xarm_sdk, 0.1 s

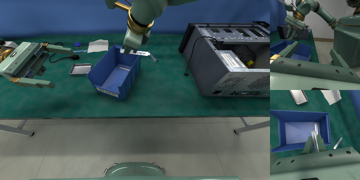R 592 26 173, 39 32 -87, 92 -23 33, 17. L 453 212 212, -12 -99 -7, -99 13 -11, 110. Camera 240 -1 400, 56 -1 -83, -1 -100 0
right.set_servo_cartesian([592.3, 26.4, 173.3, 159.3, -22.1, 84.2])
right.set_gripper_position(131)
left.set_servo_cartesian([452.6, 211.7, 212.1, -123.2, -82.7, -154.1])
left.set_gripper_position(850)

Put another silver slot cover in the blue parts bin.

right.set_servo_cartesian([606.2, 70.3, 173.8, 151.7, -21.9, 82.3])
right.set_gripper_position(0)
left.set_servo_cartesian([452.5, 211.9, 212.1, -122.9, -82.6, -154.4])
